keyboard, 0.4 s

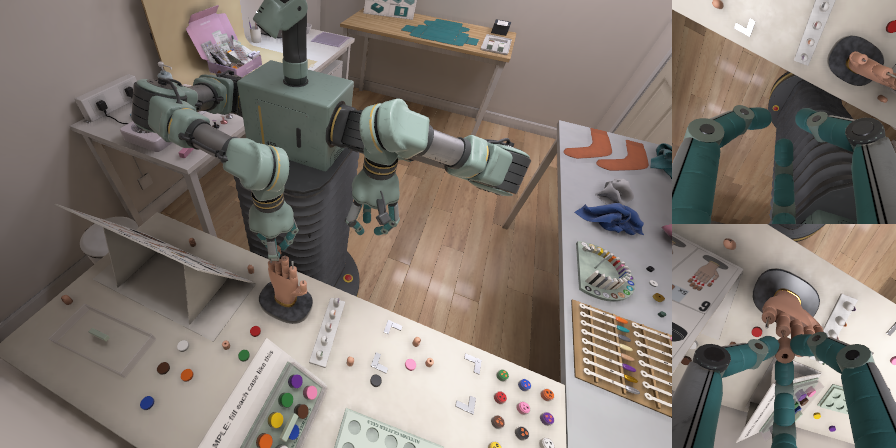R -103 605 477, 2 100 3, 89 0 -46, 13, tips 0 -14 146, 13 7 146, -12 7 146. L 99 522 483, 0 100 0, -84 0 -55, 26, tips 0 20 146, 18 -11 146, -18 -10 146. Base. Camera 844, 4 73 68, 100 -6 0

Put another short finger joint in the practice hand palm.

R> f3 x13
